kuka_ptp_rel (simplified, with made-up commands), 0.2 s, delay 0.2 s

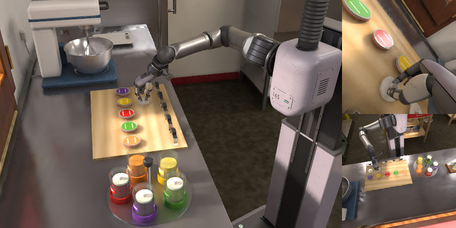R joints 113 110 62 112 -117 -54 30, 395 -463 901, 0 0 -100, 94 -34 0, 2, tips 13 28 104, 13 48 105, 6 37 60, -8 34 53. Torso joints 767. Base. Camera 964 690 1658, -44 -72 -55, -85 52 0

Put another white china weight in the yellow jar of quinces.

PTP_REL {A1 0.75, A2 -4.14, A3 0.20, A4 4.79, A5 -2.48, A6 -4.29, A7 8.63}
GRIP(0.0)
